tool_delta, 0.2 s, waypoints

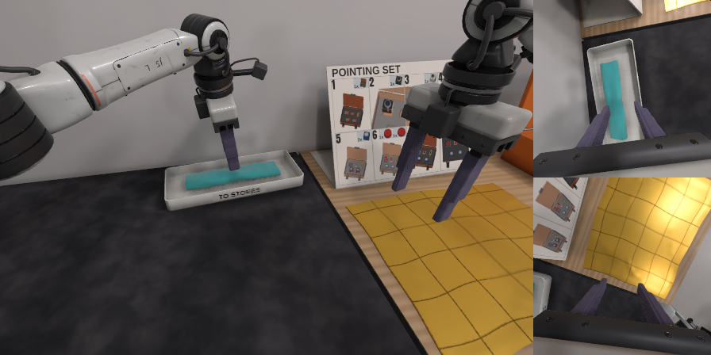R 251 276 325, 0 100 0, 42 0 -91, 70. L -83 317 523, 6 98 20, 28 18 -94, 56. Base. Camera 418, 0 59 81, 100 0 0

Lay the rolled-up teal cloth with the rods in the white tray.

R499500499500500499500 L509586445492495501534 B500500500
